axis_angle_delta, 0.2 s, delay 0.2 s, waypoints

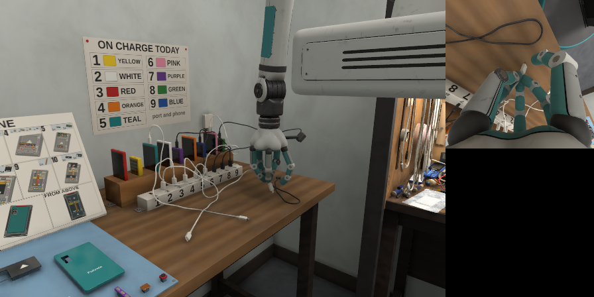R 425 -141 70, 0 0 -100, 3 100 0, 0, tips 0 -7 145, 43 -14 147, 6 5 143, -5 8 145, -9 -2 146. Base. Camera -31 560 354, 65 -72 -23, -74 -67 -1

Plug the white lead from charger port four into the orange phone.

position: 1.7 1.4 4.3; rotation: -0.57 0.33 -0.75 0.6; gripper: 0.0; thumb: 0.0 1.4 -0.9; index: 0.6 -0.2 0.0; middle: -0.9 -0.9 -0.8; ring: 0.7 -1.1 -0.8; little: 1.3 0.4 -0.8
base: 0.0 0.0 0.0
